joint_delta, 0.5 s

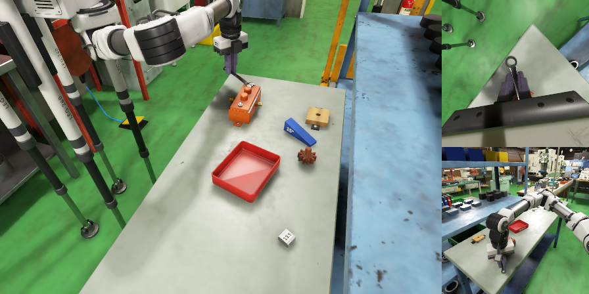R joints 38 105 -85 122 -75 87 -52, 603 168 67, 0 -1 -100, 68 73 -1, 12. Torso joints 582. Base. Camera 820 -701 536, -21 69 -69, 96 26 -4

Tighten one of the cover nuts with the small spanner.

R452515473430503488650488 B500500500
